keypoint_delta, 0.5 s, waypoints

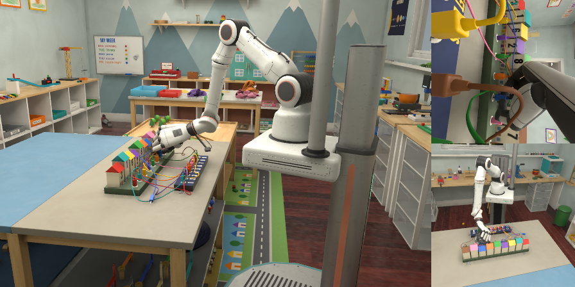R -262 528 1651, -57 63 53, -75 -13 -65, 0, tips 25 52 154, 28 80 156, 9 61 101, -14 57 90, -30 56 81. Base. Camera 1338, 0 28 96, 100 -2 0

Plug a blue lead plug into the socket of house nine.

R500502500t504527483i504473482m500500492r500501492l500502494 B500500500
